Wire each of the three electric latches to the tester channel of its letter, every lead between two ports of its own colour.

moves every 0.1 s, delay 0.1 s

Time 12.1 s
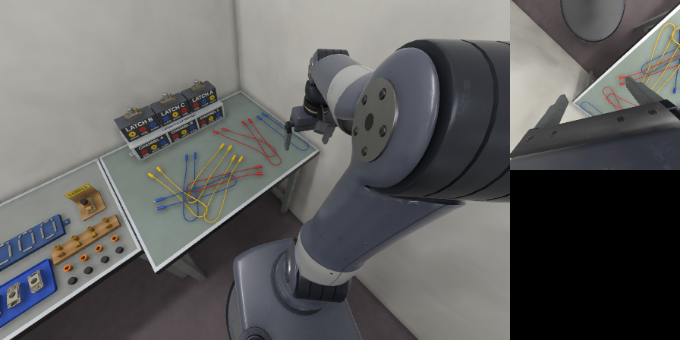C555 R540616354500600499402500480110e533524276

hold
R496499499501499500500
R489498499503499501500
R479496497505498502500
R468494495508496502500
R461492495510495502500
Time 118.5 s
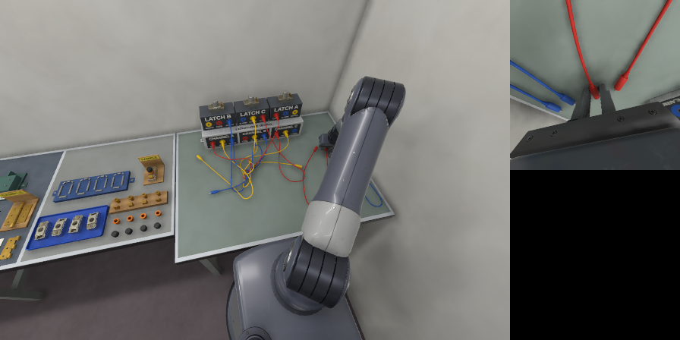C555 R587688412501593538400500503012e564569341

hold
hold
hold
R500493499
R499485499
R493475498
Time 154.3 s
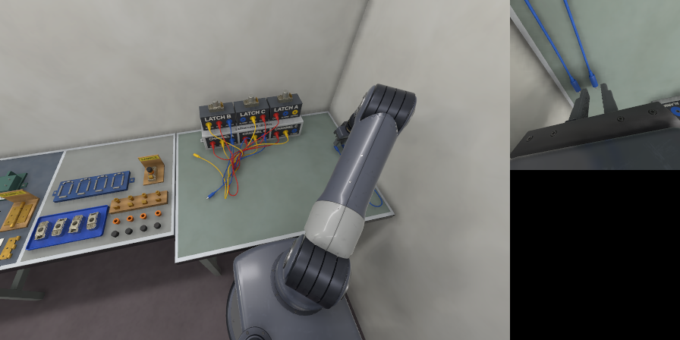C555 R601684413494597524403500475024e571574340

R499520499
R500514499500500500500
R500506499
hold
R499500499500500500476
hold
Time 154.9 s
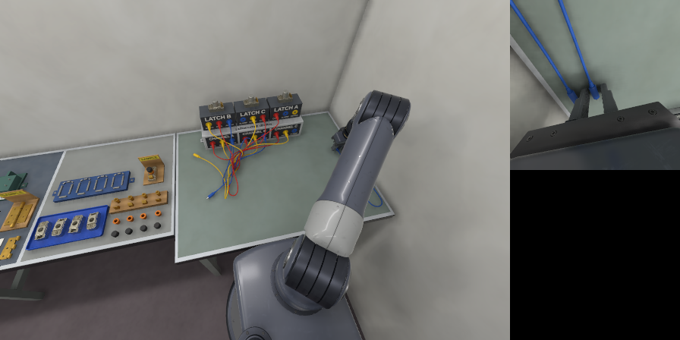C555 R601689413493597524403500474023e572578342

hold
hold
R499500500
hold
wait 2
R500494499
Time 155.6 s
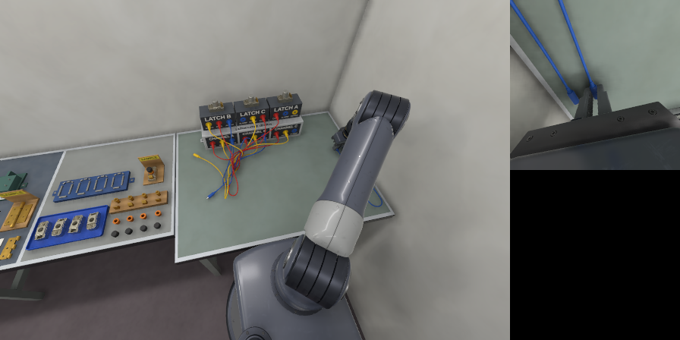C555 R601689413493597524403500474011e572578342

R499486499
R494475499
R486470498
R473470497500501500500
R460474496
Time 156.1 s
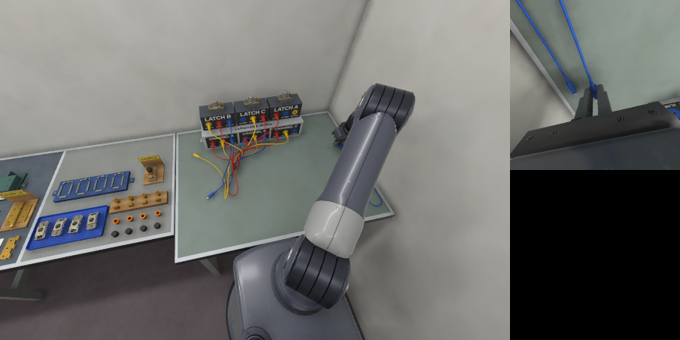C555 R596678412493597524403499475011e567568339

R452477495500501500500
R448479494500501500500
R446480494500501500500
R445481494500502500500
R445483494
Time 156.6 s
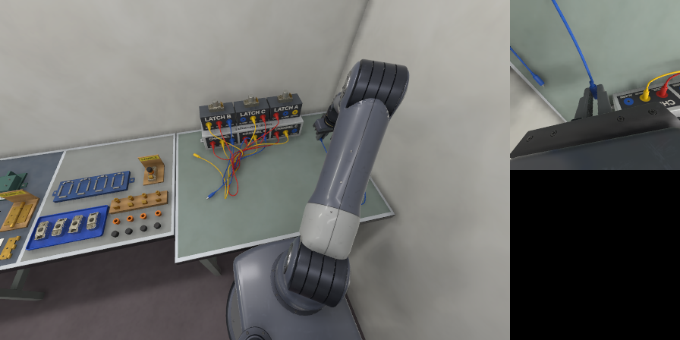C555 R569666410494597525403500477011e550554334

R445484493
R446485493500501501500
R446485493
R446485493500501500500
R444485493
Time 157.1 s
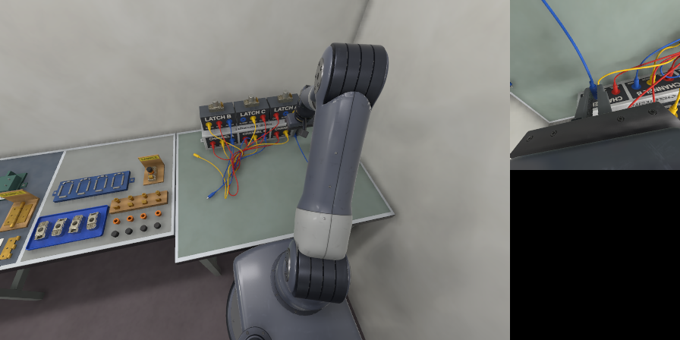C555 R539658407495597525402500479011e535545328

R445489495
R445492498
R444495501
R446497503
R451500506
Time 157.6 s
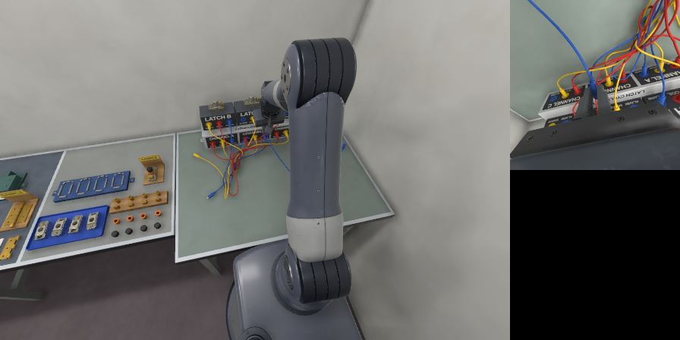C555 R508654407496597525402501480011e520545326

R460503511
R474507519
R486510523
R494508519500501501500
R497505512
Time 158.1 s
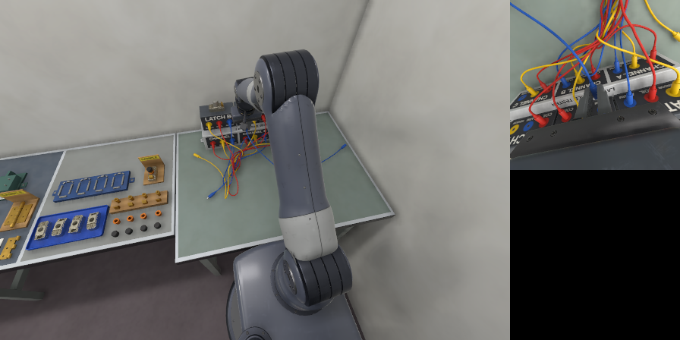C555 R492657416495597524402500480011e513554334

R500502506
hold
hold
hold
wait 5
R501498503
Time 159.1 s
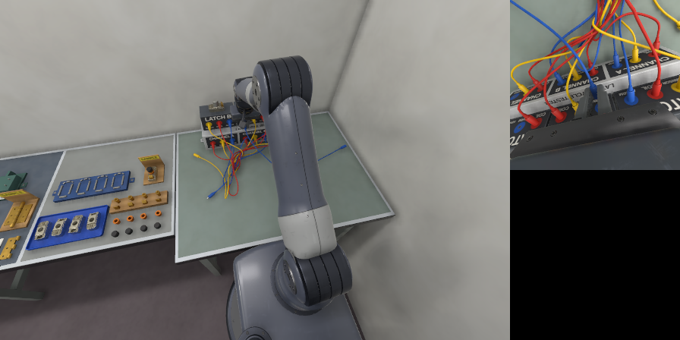C555 R492658419495597525402500481011e513555335

R500497507
R499498510
R498498512500499500500
R499499511
R499499510
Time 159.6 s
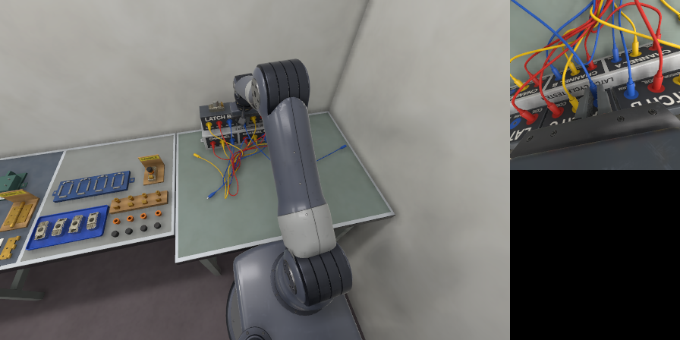C555 R491658424495597524402500480011e513559339

R499499509
R499499511
R498499512
R498499512
R499499510
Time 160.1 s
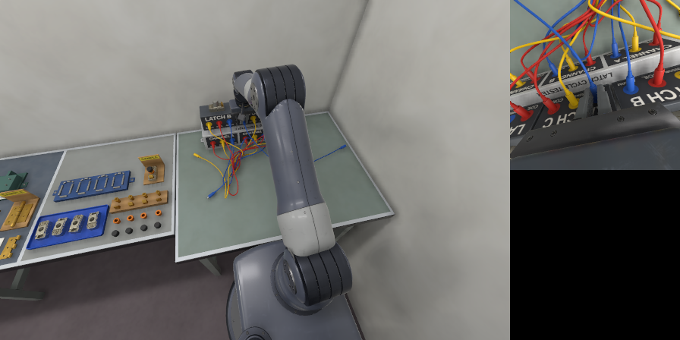C555 R490658427495597522402500480011e512562341

hold
hold
R500499505
R501499501503500500513
R501499500
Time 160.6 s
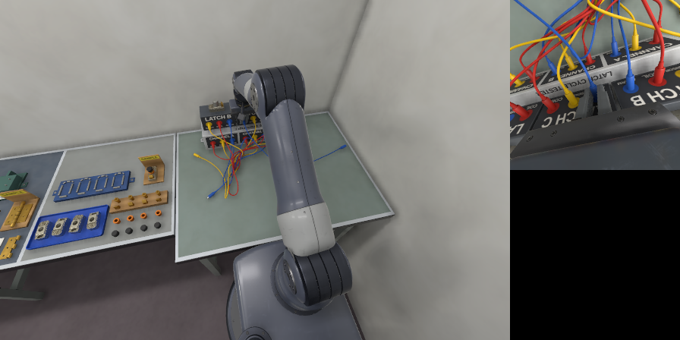C555 R491658427495597524402500480015e512561340

hold
hold
R501498497
R503493492
R506488486500501500500
